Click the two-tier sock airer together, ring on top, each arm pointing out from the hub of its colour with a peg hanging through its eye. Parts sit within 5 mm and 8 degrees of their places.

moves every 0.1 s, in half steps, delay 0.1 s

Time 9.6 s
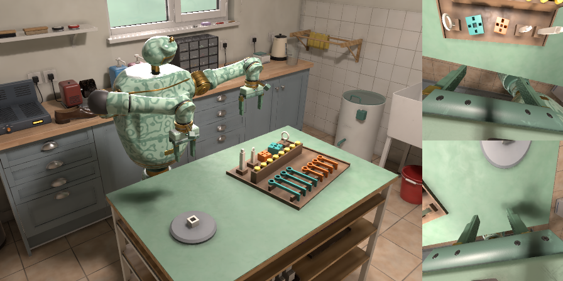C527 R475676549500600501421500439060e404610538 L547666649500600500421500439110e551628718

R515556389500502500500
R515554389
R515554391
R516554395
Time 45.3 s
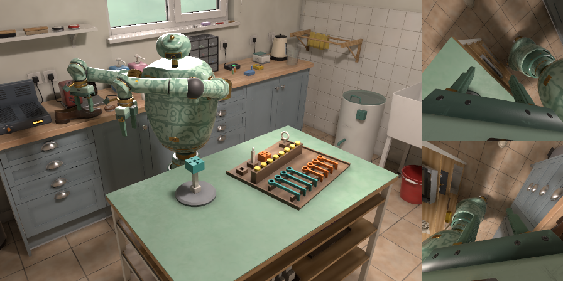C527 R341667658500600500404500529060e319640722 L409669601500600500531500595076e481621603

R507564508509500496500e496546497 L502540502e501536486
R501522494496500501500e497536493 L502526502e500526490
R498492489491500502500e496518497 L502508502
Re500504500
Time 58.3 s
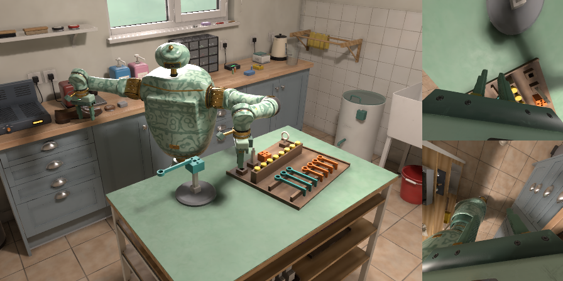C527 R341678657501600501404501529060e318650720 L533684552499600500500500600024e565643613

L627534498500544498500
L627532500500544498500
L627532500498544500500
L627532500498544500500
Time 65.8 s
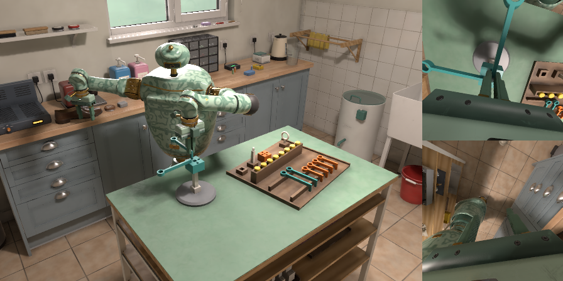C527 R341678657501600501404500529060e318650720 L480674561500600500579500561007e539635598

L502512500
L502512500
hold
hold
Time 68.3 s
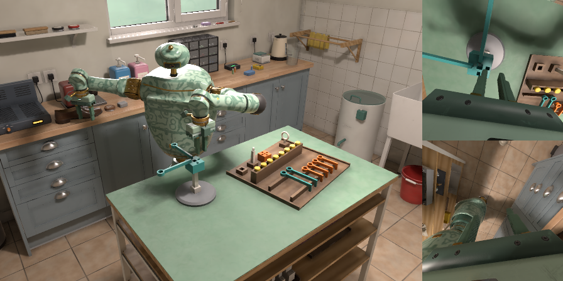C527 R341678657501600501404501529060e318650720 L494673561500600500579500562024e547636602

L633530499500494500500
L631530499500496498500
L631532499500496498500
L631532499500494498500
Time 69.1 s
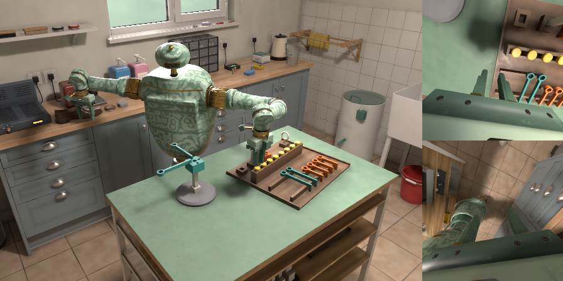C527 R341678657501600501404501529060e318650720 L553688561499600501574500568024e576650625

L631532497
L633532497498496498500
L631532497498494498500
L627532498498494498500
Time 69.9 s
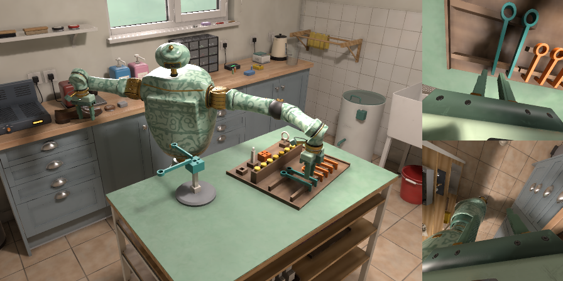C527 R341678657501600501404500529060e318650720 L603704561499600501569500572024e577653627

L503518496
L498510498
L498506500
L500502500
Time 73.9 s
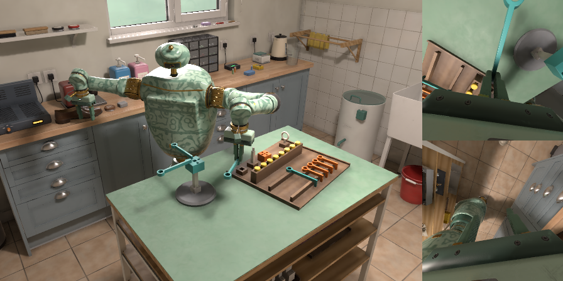C527 R341678657501600501404500529060e318650720 L525677554500600501404500530007e563639612

L391460495500420502500
L395462494500420502500
L405470494500428502500
L419480495498442502500
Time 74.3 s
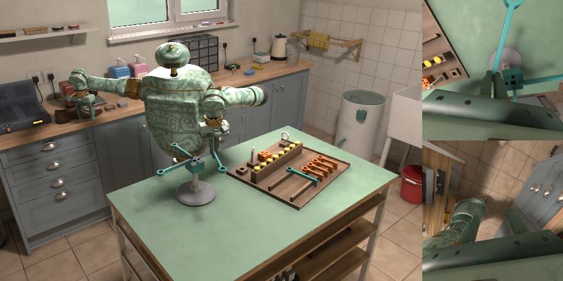C527 R341678657501600501404500529060e318650720 L500669552500600501405500468007e547627605

L447500497498460502500
L474518499500480502500
L492522500500492502500
L498516500500498500500
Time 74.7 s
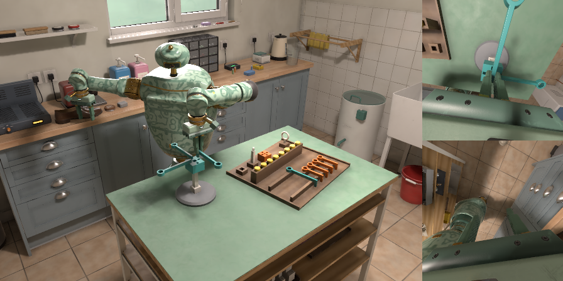C527 R341678657501600501404500529060e318650720 L488668551500600500420500440007e538622602

L500510500
L500506502
hold
L502500500
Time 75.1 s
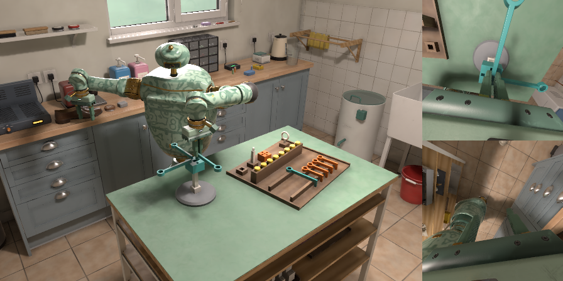C527 R341678657501600501404500529060e318650720 L487671551500600500420500439007e538624602

hold
hold
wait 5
L500504502
L502510502
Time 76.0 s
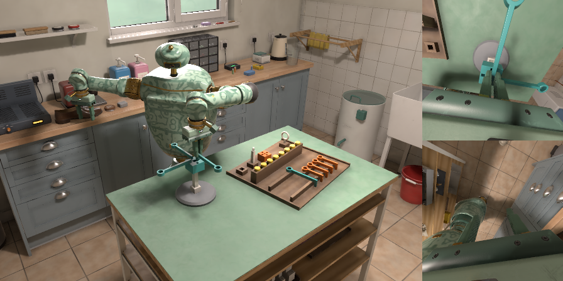C527 R341678657501600501404500529060e318650720 L488671551500600500420500439007e538624602

L502510500
L500508500
L500508500
L500510502
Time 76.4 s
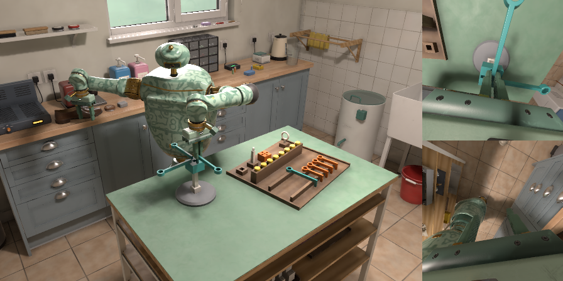C527 R341678657501600501404500529060e318650720 L488674551500600500420500440007e539625601

L502512502
L502512500
hold
hold
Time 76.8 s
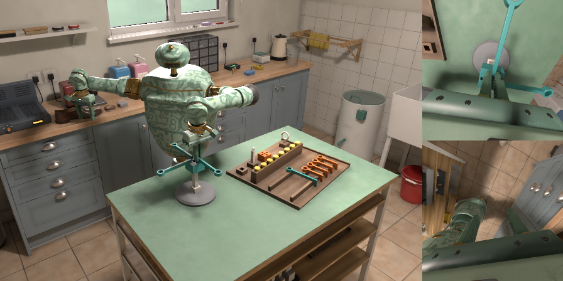C527 R341678657501600501404500529060e318650720 L488676551500600500420500440007e539626601

L500498502
hold
L500502500
L500510500
L502516502
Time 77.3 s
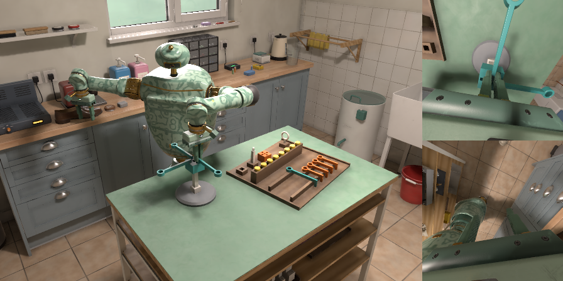C527 R341678657501600501404500529060e318650720 L488677551500600500420500440007e539626601

L502516502
L500514500500500498517
hold
L500508500500500500500
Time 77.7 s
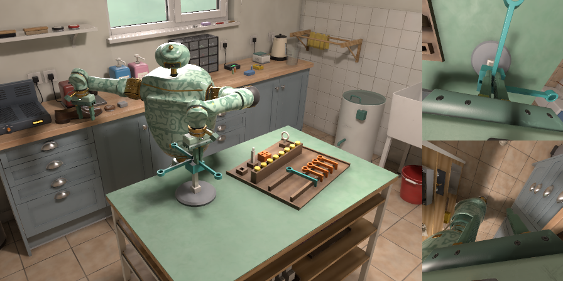C527 R341678657501600501404500529060e318650720 L488680551500600500420500439009e540628601

hold
L500500500
L500488500
L504474501
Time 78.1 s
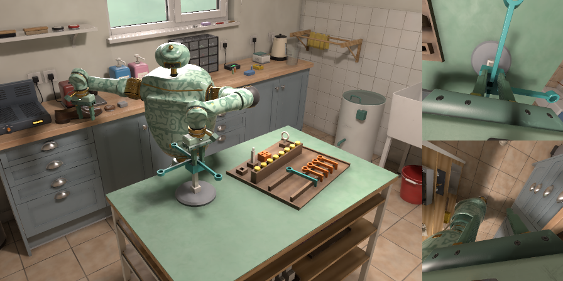C527 R341678657501600501404500529060e318650720 L488680551500600500420500439024e539628601

L516462503
L533460507500498500500
L567480510
L598506512500496500500
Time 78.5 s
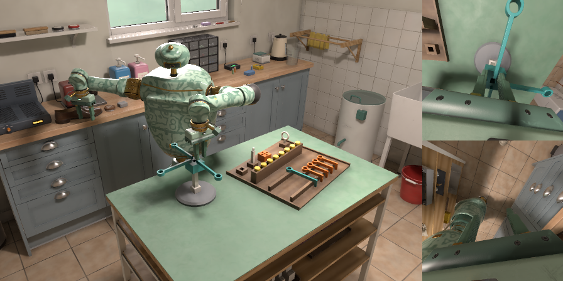C527 R341678657501600501404500529060e318650720 L491673552500600500421500439024e542625603

L613520516
L621526517500496500500
L621528517500494498500
L623528516500494498500
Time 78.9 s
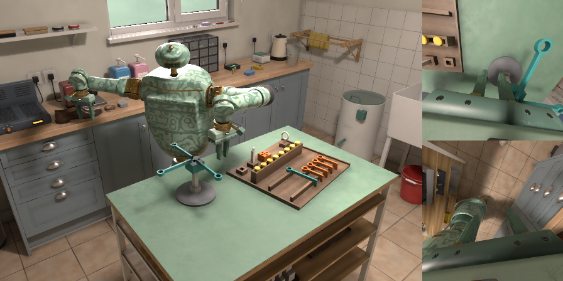C527 R341678657501600501404500529060e318650720 L515677555499600500423499437024e559631611

L623530516
L621530517500496498500
L623530518500494498500
L621528517
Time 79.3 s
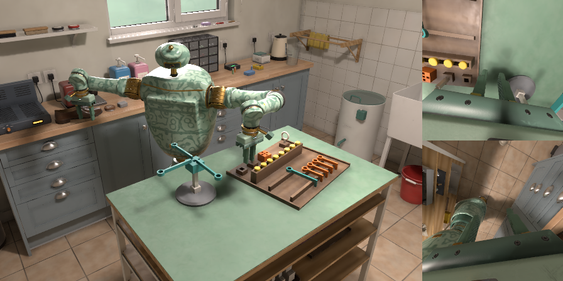C527 R341678657501600501404501529060e318650720 L542683559500600500425500434024e573641623

L623528518500496498500
L623528516500494498500
L623530516
L623530518500496498500
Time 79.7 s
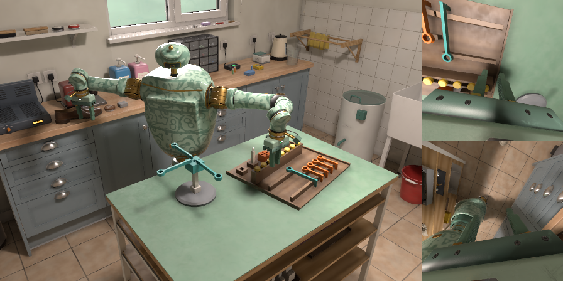C527 R341678657501600501404500529060e318650720 L569690563500600500427500431024e580649632

L621528517500494498500
L621528515
L616530514498496498500
L603532514498496498500
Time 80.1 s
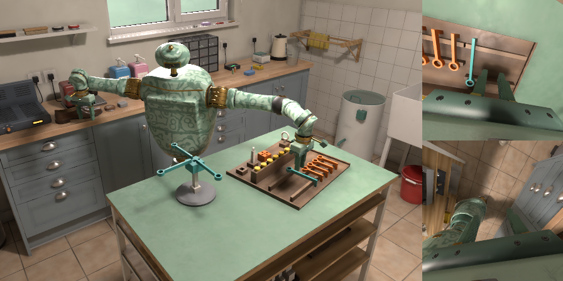C527 R341678657501600501404500529060e318650720 L595697566499600501429500429024e581652636

L570536509
L536536503498498498500
L515528499
L504516499
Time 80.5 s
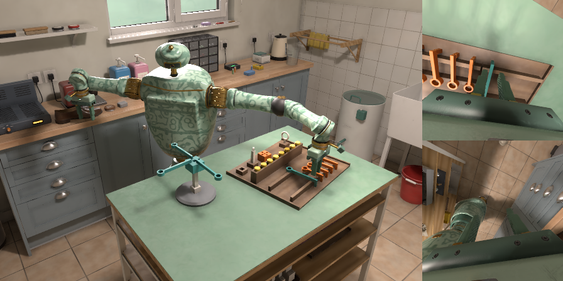C527 R341678657501600501404500529060e318650720 L611704569499600501431500428024e580652633

L500508500
L500506500
hold
hold
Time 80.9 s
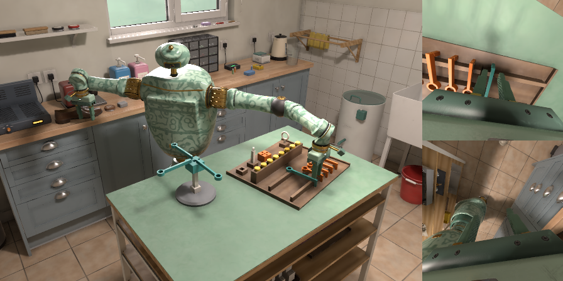C527 R341678657501600501404500529060e318650720 L612707569500600500431500427024e580653633

L500500500
hold
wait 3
L500508502
L500518502502502500500
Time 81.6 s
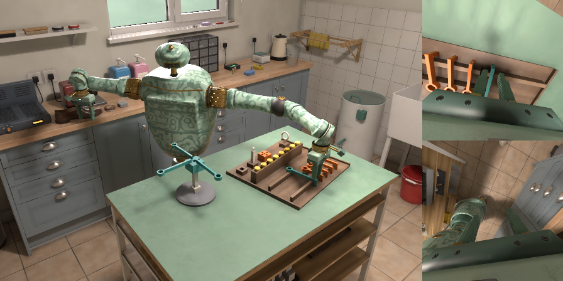C527 R341678657501600501404500529060e318650720 L612708568500600500431500427024e580653633

L500526502
L500526500
L500516500
L500506502500500500476
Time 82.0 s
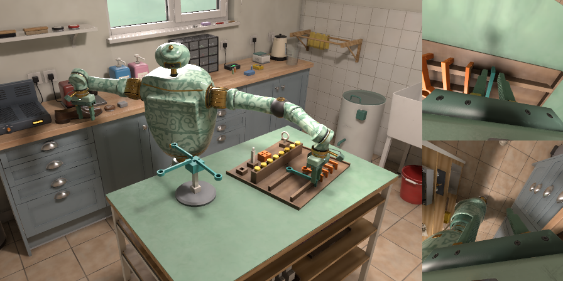C527 R341678657501600501404500529060e318650720 L612713569500600501431501428024e580653633

hold
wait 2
L500498500
L500486500
L494470499500502500500
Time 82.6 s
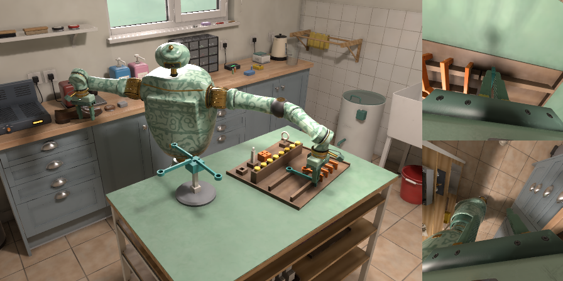C527 R341678657501600501404500529060e318650720 L612714569500600501431501428007e580654633

L473452492500512500500
L446442485500522500500
L415446476500534500500
L394456470500542500500
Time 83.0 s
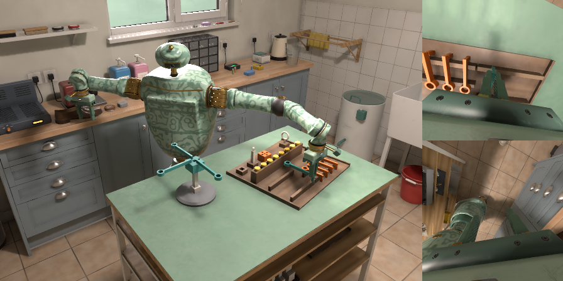C527 R341678657501600501404500529060e318650720 L606704567500600500425500434007e581652634

L386460470502546500500
L381460473502548500500
L380460477502548502500
L379460481502548502500
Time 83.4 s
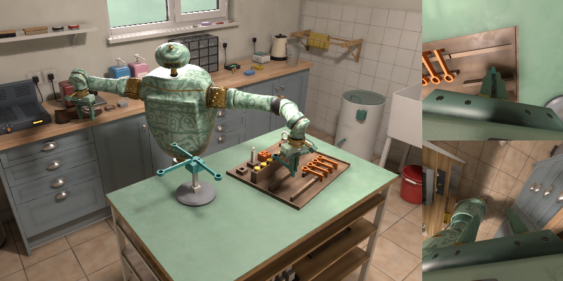C527 R341678657501600501404500529060e318650720 L582695560501600500407501463007e579650631

L379460485502548502500e476472466
Re501496504 L380462489502548500500e473468464
L379462493500550500500e467472462
L378460495500550502500e464470460
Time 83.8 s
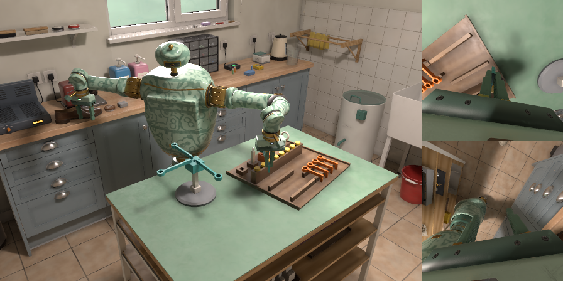C527 R341678657501600501404500529060e318649721 L555686556501600500400501499007e574645624

L380460497502548502500
L379458503502548502500
L380460507502548500500
L378460509500548500500
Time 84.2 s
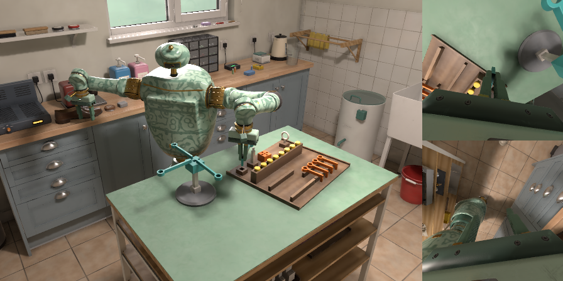C527 R341678657501600501404500529060e318650720 L529677556501600500407501536007e565638615

L381462514500546502500
L384464517500546502500
L398470517502540502500
L415480515502534502500
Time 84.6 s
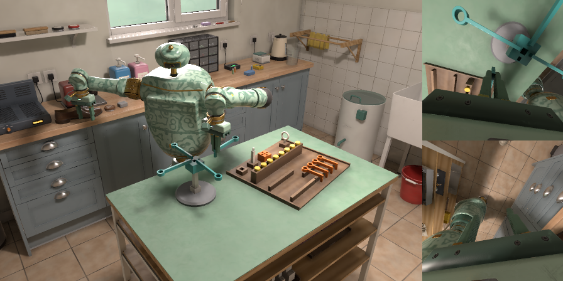C527 R341678657501600501404500529060e318650720 L502669558501600500426501567007e552631606

L445502511500522500500
L474520505500510500500
L491522502500504502500
L498516502
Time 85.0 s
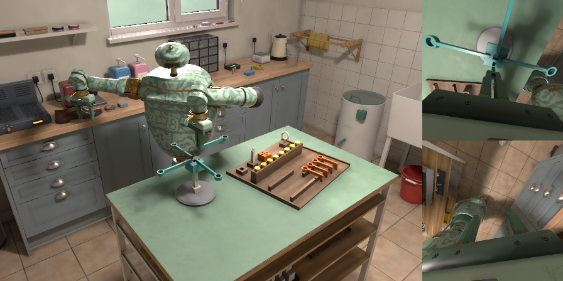C527 R341678657501600501404500529060e318650720 L489668560501600500438501579007e544629602

L500508502
L502504500
L502504500
hold
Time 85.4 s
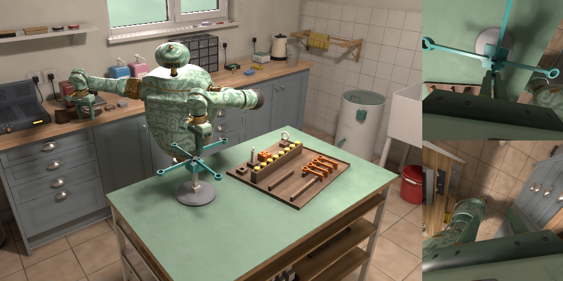C527 R341678657501600501404500529060e318650720 L489671560500600500439500579007e545631602

hold
hold
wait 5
L500504500
L500508500
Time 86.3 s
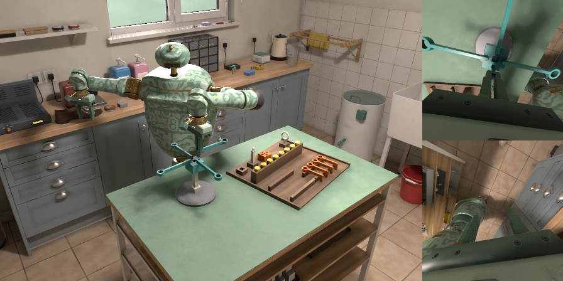C527 R341678657501600501404500529060e318650720 L489672560500600500439500579007e545631602

L502508500
L502506500
L500508502
L500510502
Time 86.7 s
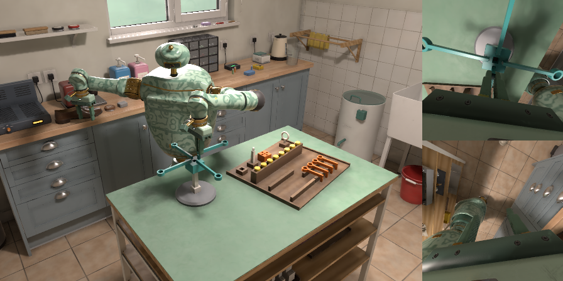C527 R341678657501600501404500529060e318650720 L489674560500600500439500579007e545632602

L500512500
L500512500
hold
L502502502
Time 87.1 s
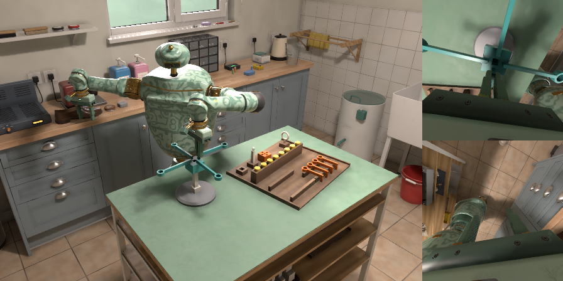C527 R341678657501600501404500529060e318650720 L489676560500600500439500579007e546634601

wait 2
L500498500
hold
L500504500
L502514500
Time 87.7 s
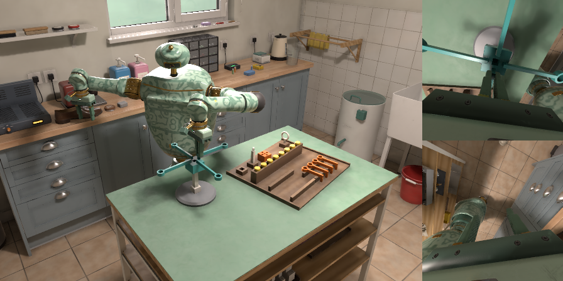C527 R341678657501600501404500529060e318650720 L489677560500600500439500579007e546634601

L502518500
L502516502
L500510500498500500517
L500508500
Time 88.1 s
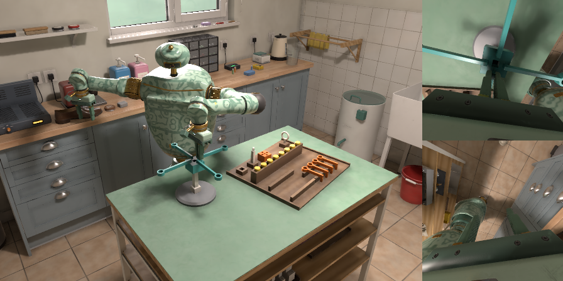C527 R341678657501600501404500529060e318650720 L489679560500600500439500579007e546636601

hold
hold
L502498500
L502490500
L500482500
